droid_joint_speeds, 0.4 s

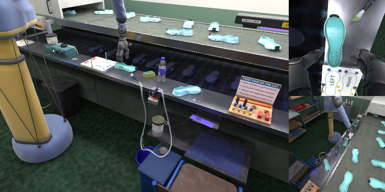R joints 14 100 -72 101 -32 0 -63, 291 -832 859, 0 0 -100, -92 40 0, 89, tips 0 -57 177, 15 55 178, -15 55 178. Torso joints 914. Base. Camera -1387 -1118 1562, 83 4 -55, 6 -100 1

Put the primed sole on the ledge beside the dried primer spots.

[0.00, -0.10, 0.05, -0.05, -0.03, -0.04, -0.09, 0.41, 0.000, 0.000, 0.000, 0.000, 0.000, 0.000, 0.000, 0.000, 0.000, 0.000, 0.000, 0.000, 0.000]
